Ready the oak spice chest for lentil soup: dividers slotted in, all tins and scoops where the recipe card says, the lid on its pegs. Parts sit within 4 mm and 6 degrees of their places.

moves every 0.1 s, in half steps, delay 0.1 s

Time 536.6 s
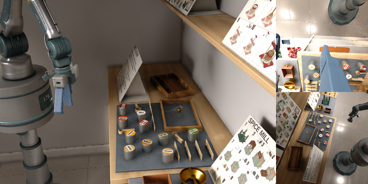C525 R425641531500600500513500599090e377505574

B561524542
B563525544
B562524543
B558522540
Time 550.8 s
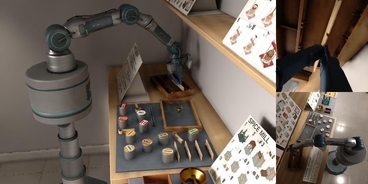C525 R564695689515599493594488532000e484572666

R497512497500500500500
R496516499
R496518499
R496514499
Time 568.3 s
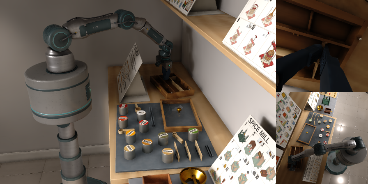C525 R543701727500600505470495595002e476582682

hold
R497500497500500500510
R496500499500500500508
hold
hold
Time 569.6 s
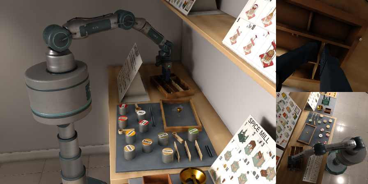C525 R543701727500600505470495595014e476582682

hold
hold
hold
R498468499
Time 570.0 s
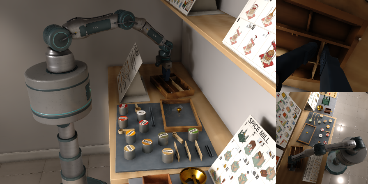C525 R543701727500600505470495595014e476582682

R497440497501502498500
R500416481501508498500
R500418454500516500503
R508442417499526502503
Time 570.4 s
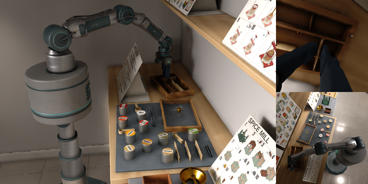C525 R543692726501600506472495596014e475573681

R510476387500536502503
R513498368498542502500
R514500365498544500500
R513500365498544500500
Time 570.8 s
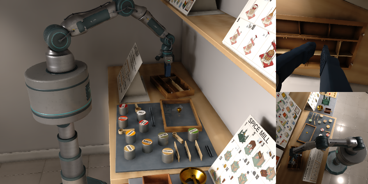C525 R545685706501600505495495600017e477560670

R513500364498544502500
R514500364498544502500
R513500363496544501500
R513500364496542501500
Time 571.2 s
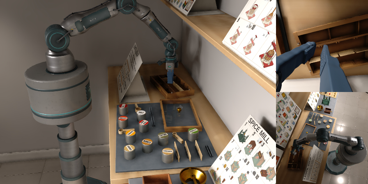C525 R549686678502600504526495597017e481555656

R513500364498542501500
R514502363498544501500
R513500364498544501500
R513500365498544501500
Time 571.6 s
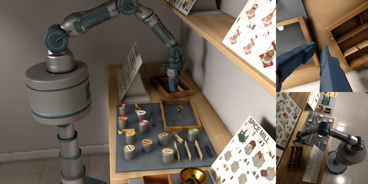C525 R552686651502600503554496584017e484553640

R514500366497544500500
R512502366496544501500
R514500367497544500500
R513502366499542502500
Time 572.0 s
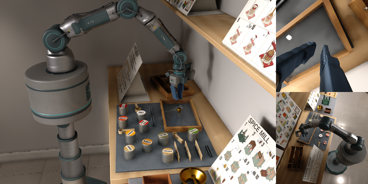C525 R555687623502600501577498563017e485555625

R512500367499542502500
R513500366497544501500
R513500368497544501500
R514502372497542501500
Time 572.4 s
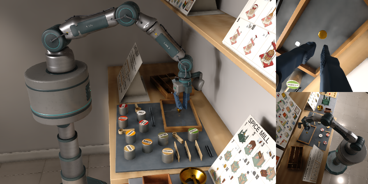C525 R558688595501600501593499537017e486561609

R511502380498540499500
R509500406498532500500
R504498434498522500500
R501496470498510500500
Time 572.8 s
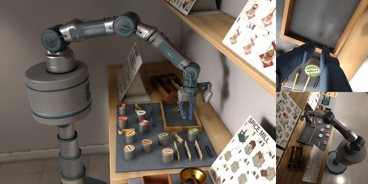C525 R561689571500600500600500510017e485571596

R499496492
hold
hold
hold
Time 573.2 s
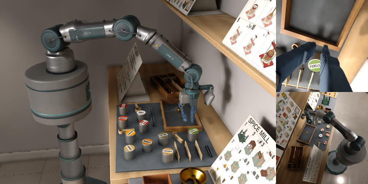C525 R561689567500600500600500505017e485574594

hold
R498496504
R498496506
hold
R498498504
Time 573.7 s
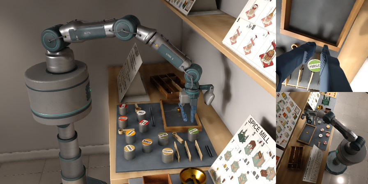C525 R562689567500600500600500505017e485573594

hold
hold
B500498500
B500488500
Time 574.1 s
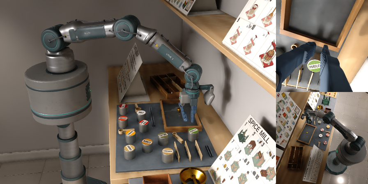C525 R562689567500600500600500505017e485574595

B499472500
B499457500
B498447500
B498442500
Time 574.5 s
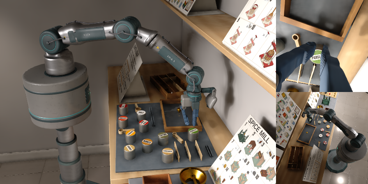C525 R563689555500600499600500505017e485574585

B498443500
B499451500
B499463500
B499479500
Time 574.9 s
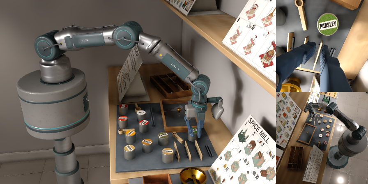C525 R564689533500600500600500505017e487574563

hold
hold
hold
hold
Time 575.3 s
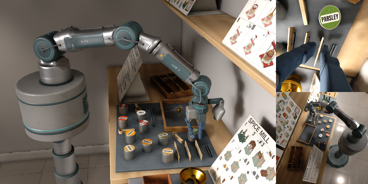C525 R564688531500600500600500505017e487573558

hold
hold
hold
R498498502
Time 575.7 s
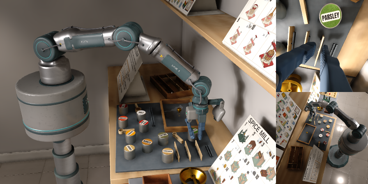C525 R564689530500600500600500505017e487574557

R498510502
R498522500
R498532502
R498536502
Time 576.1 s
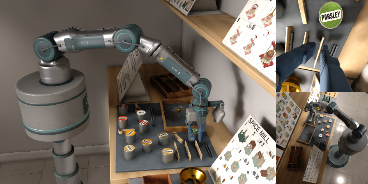C525 R564692530500600500600500505017e487576557

R496536504
R492532502
R492522502
R494514502
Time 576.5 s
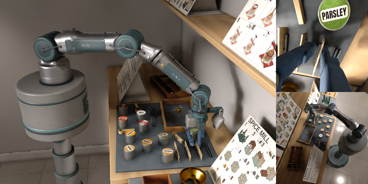C525 R564700530500600500600500505017e488582557

hold
hold
R496498502
R496498502500500500483
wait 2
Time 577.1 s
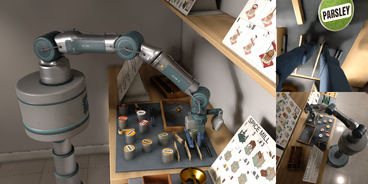C525 R564701530500600500600500505017e488583557

hold
hold
hold
hold
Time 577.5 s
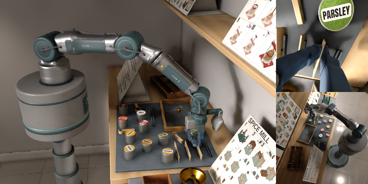C525 R564701530500600500600500505002e488583557

hold
R496470502
R496442506
R493412528500490500500
R491410560500480500500
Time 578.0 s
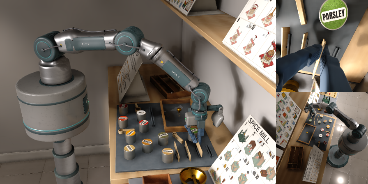C525 R563694530500600500600500506002e488578557

R491434594500468500500
R488470619500458500500
R485494631502452500500
R485498633502452499500
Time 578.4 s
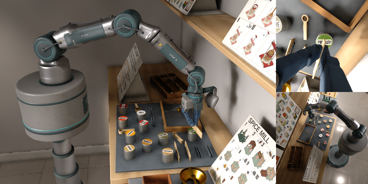C525 R562684550501600499595499530002e487562566

R484498632503454499500
R484500634503454499500
R485498632501452498500
R485500632501452498500
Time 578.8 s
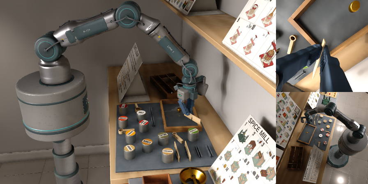C525 R559685577502600501580498560002e487556581

R485498632504452498500
R484500632504454499500
R484500631504454499500
R485500632502454499500
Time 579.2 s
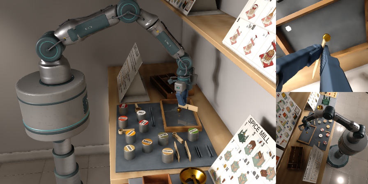C525 R556685604502600503556497583002e487553596

R486500630502452499500
R485500631504452498500
R485500629504452500500
R485500630504454501500
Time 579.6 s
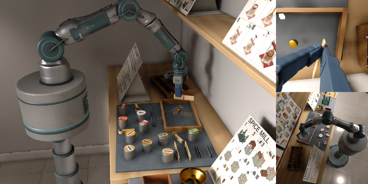C525 R554686631502600504525496597002e485554611

R485500630504454499500
R484500629504454499500
R486498625504454500500
R487500618504458500500
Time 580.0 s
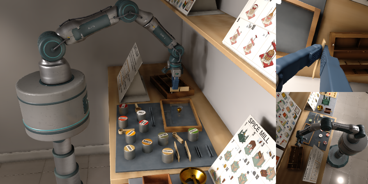C525 R551686658500600506492494600002e483559625

R489500591504466500500
R491498564502476500500
R494496530502488499500
hold
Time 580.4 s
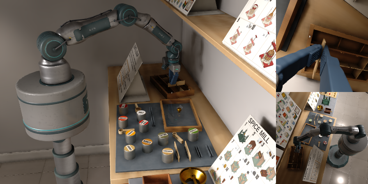C525 R549687675498600506470493595002e481566635

hold
hold
hold
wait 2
R498498493
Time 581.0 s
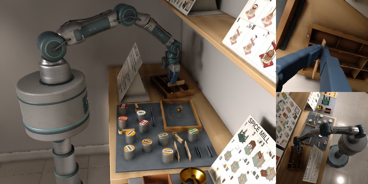C525 R549687676498600507470493595002e481566636

hold
hold
R499496497
hold
B500501500
